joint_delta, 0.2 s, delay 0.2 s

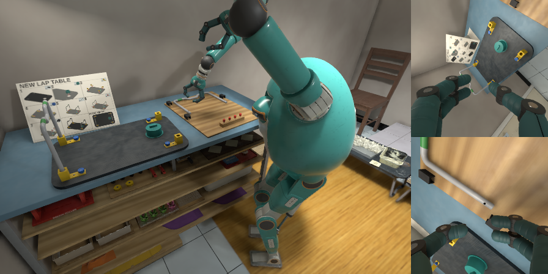R joints 127 77 -126 113 82 -42 -101, 532 -275 954, 42 5 -91, -88 28 -39, 32, tips 0 -25 130, 12 24 131, -12 24 130. L joints 145 48 -69 112 -91 100 -105, 400 -3 1314, 78 -1 -62, -59 34 -74, 27, tips 0 23 145, 12 -21 147, -12 -21 147. Torso joints 463. Base. Camera 279 919 1466, 12 -83 -54, -99 -13 -1

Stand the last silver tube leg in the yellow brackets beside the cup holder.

R397479547240764368317501t500500500i500500500m500500500 L496498500500498499501500t500500500i500500500m500500500 T502 B500500500
